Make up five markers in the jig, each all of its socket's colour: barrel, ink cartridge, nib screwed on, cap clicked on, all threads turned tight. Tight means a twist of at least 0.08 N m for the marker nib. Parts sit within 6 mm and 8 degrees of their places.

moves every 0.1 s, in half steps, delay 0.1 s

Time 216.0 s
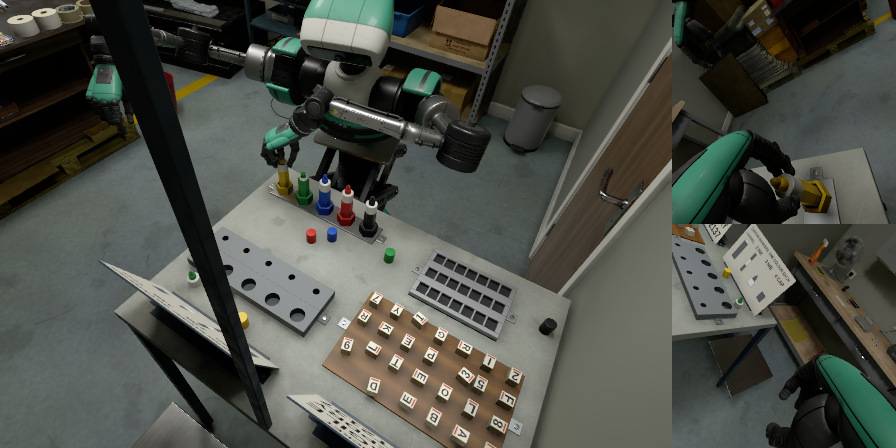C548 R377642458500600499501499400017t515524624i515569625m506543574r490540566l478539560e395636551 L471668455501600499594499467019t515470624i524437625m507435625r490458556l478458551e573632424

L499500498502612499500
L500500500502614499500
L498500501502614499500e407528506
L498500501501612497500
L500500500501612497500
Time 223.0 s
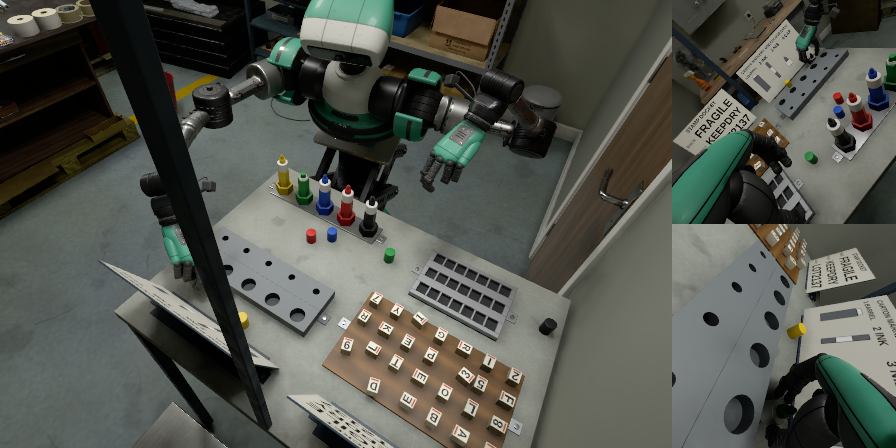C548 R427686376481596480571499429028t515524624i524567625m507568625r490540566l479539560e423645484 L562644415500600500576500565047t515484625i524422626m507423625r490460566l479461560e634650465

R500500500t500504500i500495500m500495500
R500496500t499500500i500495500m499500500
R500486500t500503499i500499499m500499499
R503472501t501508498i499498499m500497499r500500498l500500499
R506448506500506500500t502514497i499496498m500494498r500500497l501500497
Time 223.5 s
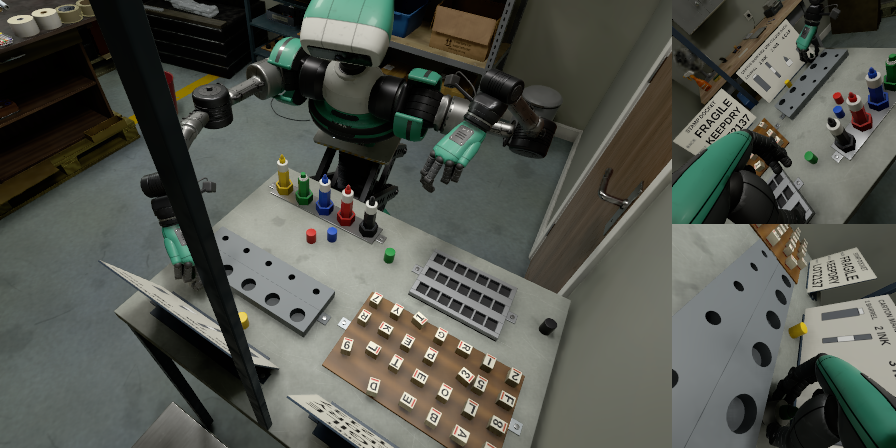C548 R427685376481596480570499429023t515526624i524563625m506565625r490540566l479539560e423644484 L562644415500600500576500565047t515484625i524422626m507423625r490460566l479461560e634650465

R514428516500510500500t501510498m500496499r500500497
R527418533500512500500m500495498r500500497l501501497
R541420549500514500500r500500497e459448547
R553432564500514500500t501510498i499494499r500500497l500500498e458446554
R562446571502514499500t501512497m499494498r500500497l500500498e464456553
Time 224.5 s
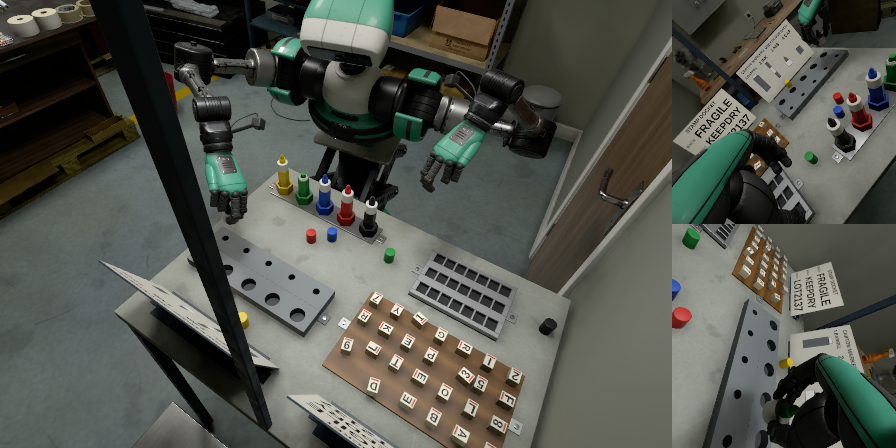C548 R451657405477596485553500415021t515528624i524563625m506564625r490541558l478541552e409623506 L562644415500600500576500565047t515484625i524422626m507423625r490460566l479461560e634649465

R572488582502512499500
R572492582502514499500r500501499l500501499e502470523
R572496582502514499500e506466521
R570500583502512499500e510468516
R570504581502512499500r499502499e513470508
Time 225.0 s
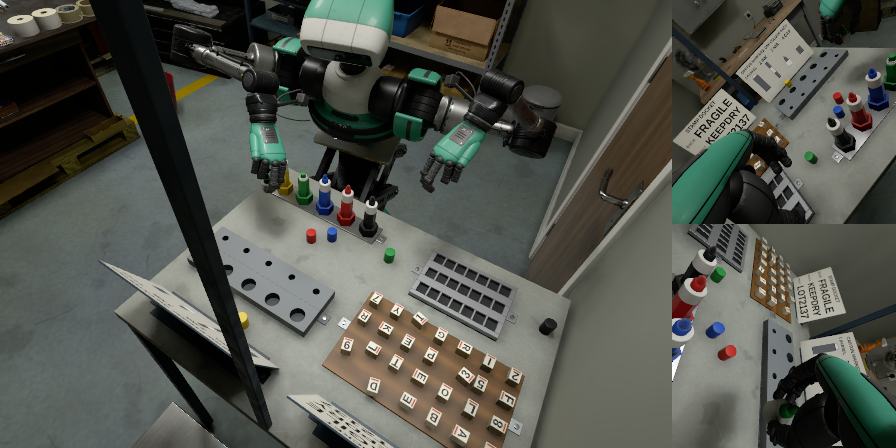C548 R470656428475596488543500410021t515528624i524563625m506564625r490542556l478542551e409616512 L562644415500600500576500565047t515484625i524422626m507423625r490460566l479461560e634650465

R568510577502514499500e516468503
R562516571502516499500
R546520551502514499500
R528518530500512500500
R511512513
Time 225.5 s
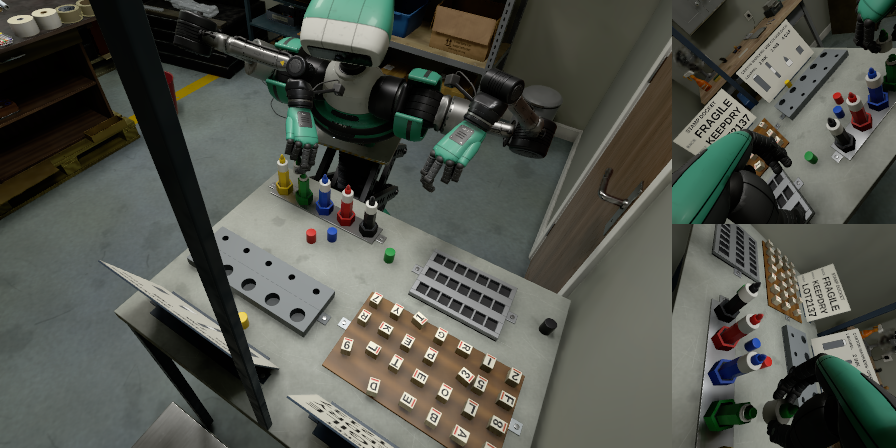C548 R484660445473596492531501405021t515528624i524563625m506564625r490543555l478542550e414609511 L563644415500600500576500565047t515484625i524422626m507423625r490460566l479461560e634650465

hold
hold
hold
R500502500502500493500
R500508500504500488500
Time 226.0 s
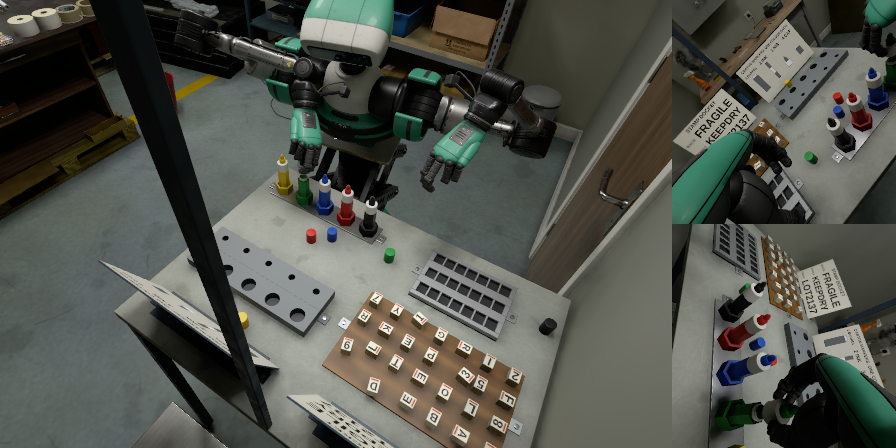C548 R485661446474596493529500404021t515528624i524563625m506564625r489543555l478542550e413610511 L562644415500600500576500565047t515484625i524422626m507423625r490460566l479461560e634650465

R497512499503500490500
R497514499
R500514500
R503514501
R501514502
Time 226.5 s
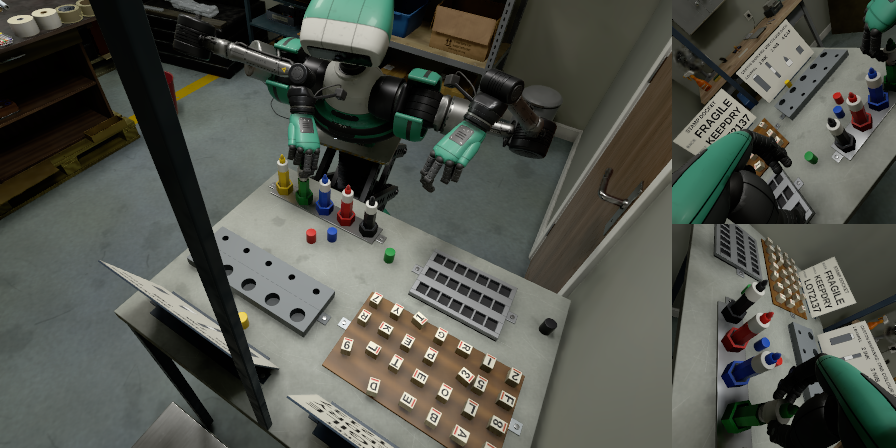C548 R485665446478597494529500404021t515528624i524563625m506564625r489543555l478542550e412612511 L562644415500600500576500565047t515484625i524422626m507423625r490460566l479461560e634650465

R500512500
R500506500499504498500
R500502500500512500500e509488497
R499502498502536499500
R501502496502564499500
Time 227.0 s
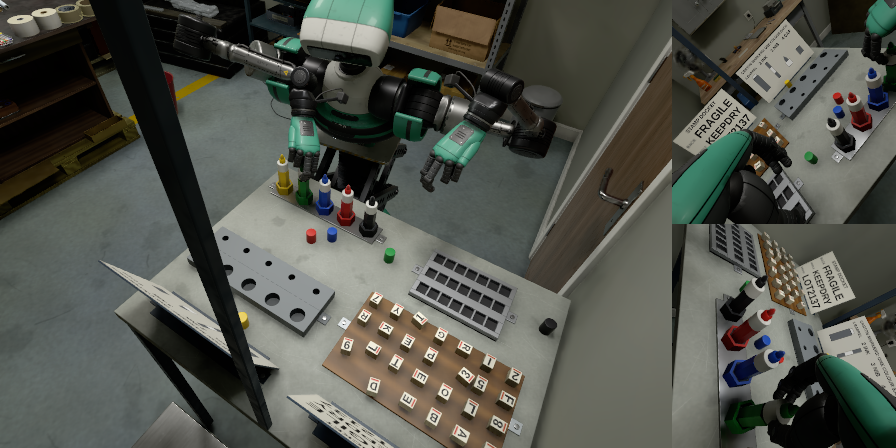C548 R485666446479598497518500402021t515528624i524563625m506564625r489543555l478542550e414610509 L562644415500600500576500565047t515484625i524422626m507423625r490460566l479461560e634650465

R501502496500586500500e576450456
R499502496499598503500
R499502496499602503500e591462452
R497502497500602500500
R497500497500604500500e578490457
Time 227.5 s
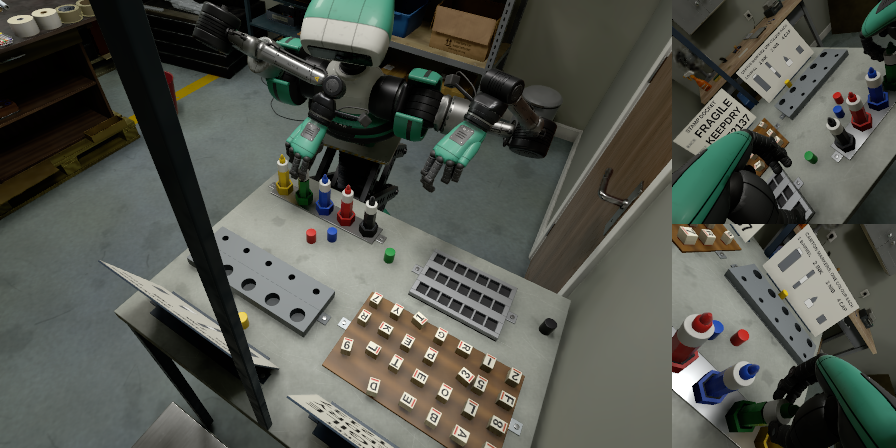C548 R485666445483598513438500422021t514528624i524563625m506564625r489543555l478542550e434601497 L563644415500600500576500565047t515484625i524422626m507423625r490460566l479461560e634650465

R495502498501604502500
R496502499501604502500e562504465 L500498500
R496502499500604500500
R496502499500604500500e549498482
R494500502502602499500
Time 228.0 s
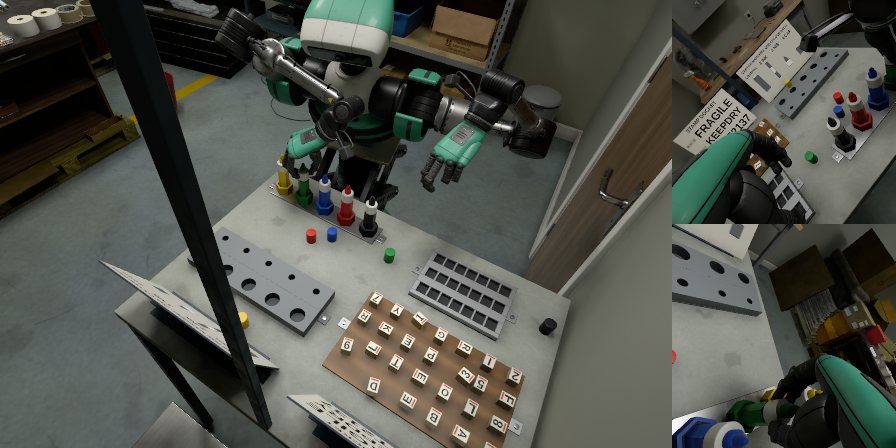C548 R485666445501598522400500504021t514528624i524563625m506564625r489543555l478542550e449601489 L562644415500600500576500565047t515484625i524422626m507423625r490460566l479461560e634650465

R497500503500602500500
R496502501500602500500
R497502503502592499500e504502499
R497500503502578499500t503512497i499493498e534470518
R499500503500546500500e539466520
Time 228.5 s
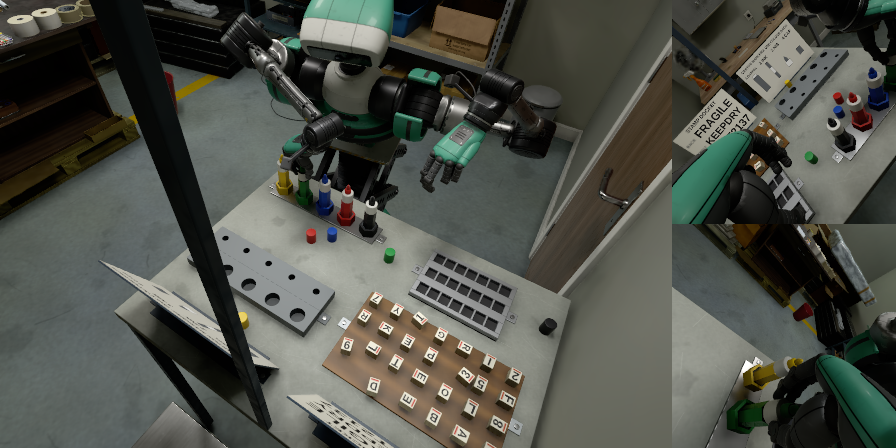C548 R485666446517597515437499578021t514528624i524563625m506564625r489543555l478542550e453601489 L562644415500600501576499565047t515484625i524422626m507423625r490460566l479461560e634650465

R500500500498518501500
hold
hold
R500500500500496500500t502509498i499495499m500495498
R500500500500494500500t501503500i500498500m500498500
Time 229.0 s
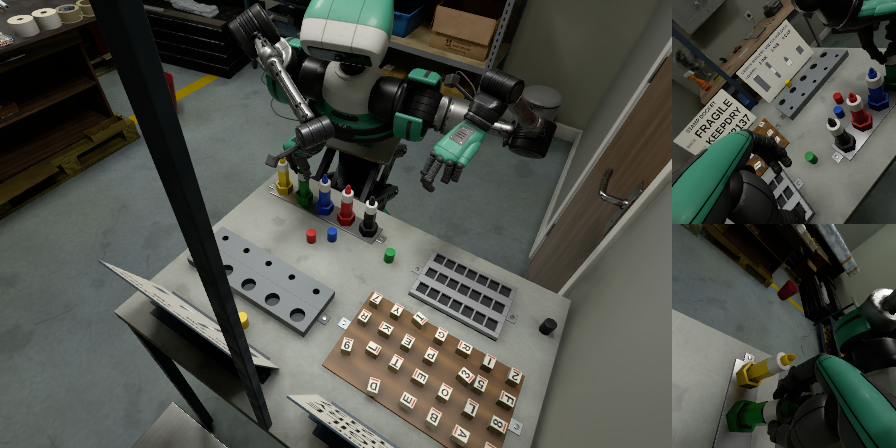C548 R485666446518598513443500582021t515528624i524563625m506564625r489543555l478542550e456598490 L562644415500600500576500565047t515484625i524422626m507423625r490460566l479461560e634650465

R500500500500494500500t500499500i500501500m500501500e490508495
R500502500500488500500t500499500i500501500e487512492
R502502499497462503500t500498500i500502500m500502500e479518488
R504500501494434506500t500498500i500502500m500503500e478514493
R504498501489414506500t500495500i500506500m500506500r500499501l500499501
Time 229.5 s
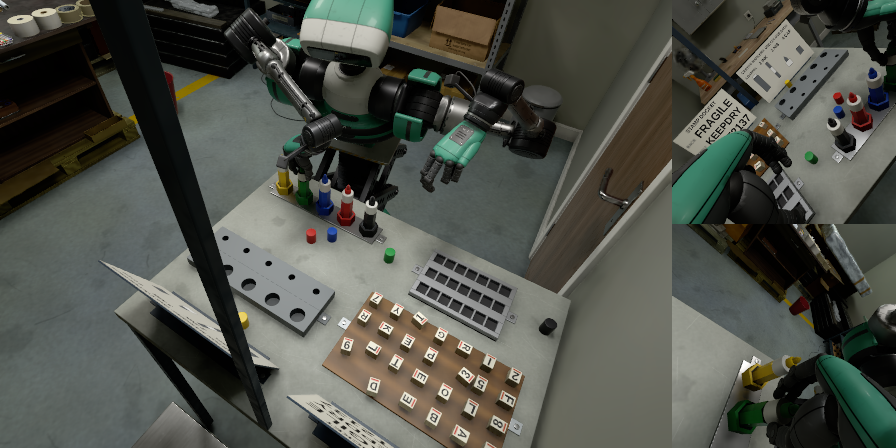C548 R485666446512598515422500563026t515525625i524566626m506566625r489543555l478542550e452601488 L562644415500600500576500565047t515484625i524422626m507423625r490460566l479461560e634650465

R505498502489402504500t500496500i500506500m500506500r500499502l501497503e497472527
R505496502489396504500i500505500r500498506l501497506
R503496503488394502500r500499504l501499504
R501498504487394498500r500499506l500500502
R499500503488396496500r500499505l500500502
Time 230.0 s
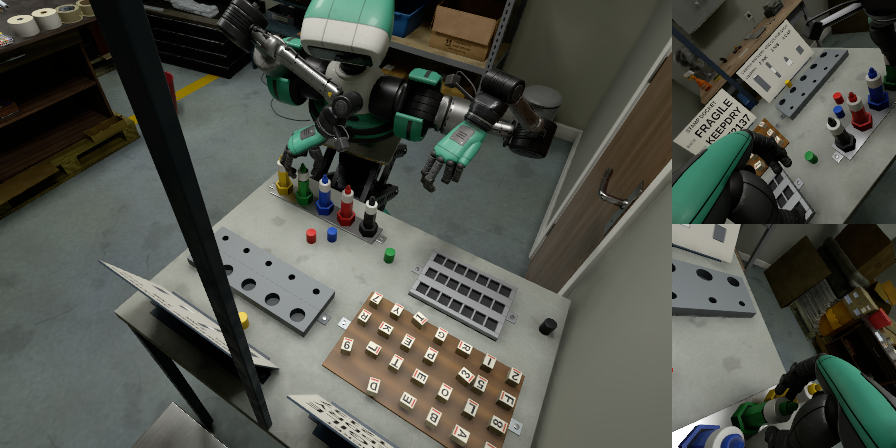C548 R485666446499600507403500474036t515521625i524572626m506572625r490541562l478539556e444596497 L563644415500600500576500565047t515484625i524422626m507423625r490460566l479461560e634650465

R499498503490396495500r500499503
R499498503491396493500r500500502
R499500503494394494500l501500502e397540556
R498500501499394496500
R500500500500396500500
